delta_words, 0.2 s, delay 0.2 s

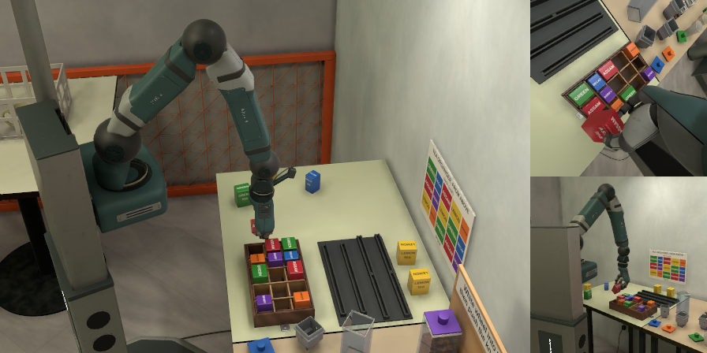R -33 1199 1364, -20 78 59, 9 61 -78, 21, tips 16 22 124, 15 72 125, 6 44 66. Base. Camera 1356, -1 60 80, 100 2 0

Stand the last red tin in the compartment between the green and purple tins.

R right 1 near 51 tipnear 4 cw 31 tipleft 13 close 15t500506499i501495499m500500500 B500500500
